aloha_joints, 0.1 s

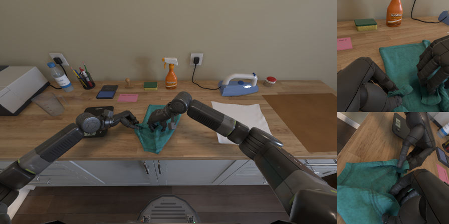R joints 54 18 -64 92 66 -67 -18, 434 53 945, 0 0 -100, 21 98 0, 29, tips 15 25 124, 21 68 126, 4 69 125, -13 69 122, -28 72 109. L joints 25 53 -38 106 73 -41 35, 453 159 954, -9 -67 -74, -99 13 0, 1, tips 14 -35 125, 17 -52 126, 5 -50 126, -12 -47 122, -28 -49 109. Torso joints 390. Base. Head 0 48. Camera 71 2 1480, 67 0 -74, 0 -100 0
[0.435, 0.918, -0.670, 1.855, 1.267, -0.709, 0.617, 0.01, 0.014, -0.035, 0.125, 0.017, -0.052, 0.126, 0.005, -0.050, 0.126, -0.012, -0.047, 0.122, -0.028, -0.049, 0.109, 0.936, 0.315, -1.114, 1.598, 1.152, -1.161, -0.307, 0.30, 0.015, 0.025, 0.124, 0.021, 0.068, 0.126, 0.004, 0.069, 0.125, -0.013, 0.069, 0.122, -0.028, 0.072, 0.109, 0.390, 0.000, 0.000, 0.000, -0.001, 0.836]

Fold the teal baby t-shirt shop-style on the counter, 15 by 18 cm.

[0.435, 0.918, -0.670, 1.855, 1.267, -0.709, 0.617, 0.00, 0.017, -0.059, 0.115, 0.019, -0.036, 0.120, 0.005, -0.043, 0.122, -0.012, -0.047, 0.122, -0.028, -0.049, 0.109, 0.936, 0.315, -1.115, 1.598, 1.152, -1.161, -0.307, 0.21, 0.015, 0.028, 0.124, 0.021, 0.061, 0.126, 0.004, 0.064, 0.125, -0.013, 0.062, 0.122, -0.027, 0.067, 0.109, 0.390, 0.000, 0.000, 0.000, -0.004, 0.834]
